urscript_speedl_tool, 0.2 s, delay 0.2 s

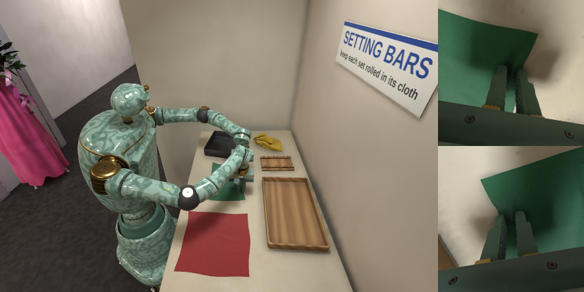R 64 772 735, 0 100 0, -100 0 8, 14. L 81 772 879, -1 100 0, 100 1 -7, 13. Base. Camera 786, -3 57 82, 100 5 0

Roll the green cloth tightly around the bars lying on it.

speedl(in_tool([-0.001, 0.009, 0.000, -0.03, 0.01, 0.00]), a=5) # right
rq_move(240) # right
speedl(in_tool([0.004, -0.010, 0.000, 0.03, -0.01, 0.00]), a=5) # left
rq_move(240) # left
set_base([0.000, 0.000, 0.00])
